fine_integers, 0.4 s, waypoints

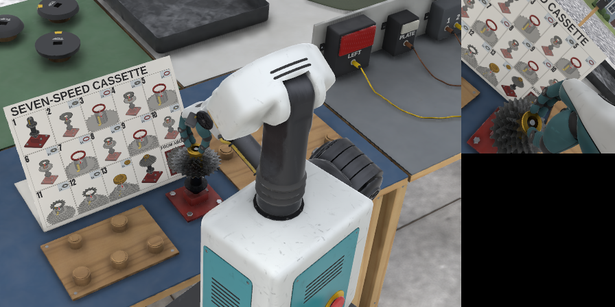R 507 -340 170, 1 0 -100, 100 -6 1, 22, tips 14 30 123, 24 65 124, 7 69 125, -10 40 61, -21 40 55. Base. Camera -472 590 1296, 52 -56 -65, -71 -70 3
50667,-33995,17025,22819,21444,143,2205,1387,3012,12287,2423,6548,12443,672,6886,12523,-954,4029,6054,-2082,4008,5490,0,0,0

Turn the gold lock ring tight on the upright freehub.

50633,-33959,16689,26904,16023,21,605,1637,4337,11924,2255,5940,12320,590,5720,12167,-953,4075,5764,-2115,4092,5160,1,10,-3
